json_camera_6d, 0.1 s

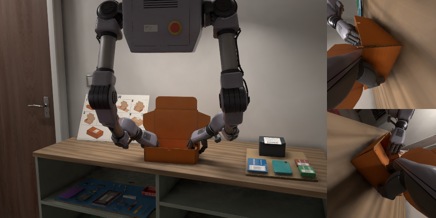R 171 211 1545, 5 81 58, -97 -9 21, 18, tips 15 40 121, 23 74 125, 5 73 126, -13 71 122, -32 67 110. L -69 213 1602, 3 55 83, -99 -12 11, 4, tips 10 -41 123, 22 -60 124, 5 -60 125, -12 -60 121, -30 -58 110. Base. Camera 498, -1 -99 -17
{"right": {"position": [0.171, 0.211, 1.545], "rotation": [-0.226, 0.576, -0.786, -0.973, -0.091, 0.213], "gripper": 0.018, "thumb": [0.015, 0.040, 0.121], "index": [0.023, 0.074, 0.125], "middle": [0.005, 0.073, 0.126], "ring": [-0.013, 0.071, 0.122], "little": [-0.032, 0.067, 0.110]}, "left": {"position": [-0.069, 0.213, 1.602], "rotation": [-0.158, 0.826, -0.541, -0.987, -0.118, 0.108], "gripper": 0.004, "thumb": [0.010, -0.041, 0.123], "index": [0.022, -0.060, 0.124], "middle": [0.005, -0.060, 0.125], "ring": [-0.012, -0.060, 0.121], "little": [-0.030, -0.058, 0.110]}, "base": [0.000, 0.000, 0.000]}

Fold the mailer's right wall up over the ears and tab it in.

{"right": {"position": [0.183, 0.209, 1.543], "rotation": [-0.190, 0.586, -0.788, -0.969, 0.016, 0.245], "gripper": 0.003, "thumb": [0.018, 0.054, 0.114], "index": [0.021, 0.056, 0.121], "middle": [0.005, 0.063, 0.123], "ring": [-0.013, 0.066, 0.121], "little": [-0.032, 0.065, 0.109]}, "left": {"position": [-0.070, 0.221, 1.600], "rotation": [-0.166, 0.832, -0.529, -0.985, -0.120, 0.120], "gripper": 0.000, "thumb": [0.019, -0.067, 0.110], "index": [0.021, -0.049, 0.120], "middle": [0.005, -0.053, 0.122], "ring": [-0.012, -0.057, 0.120], "little": [-0.030, -0.057, 0.109]}, "base": [0.000, 0.000, 0.000]}
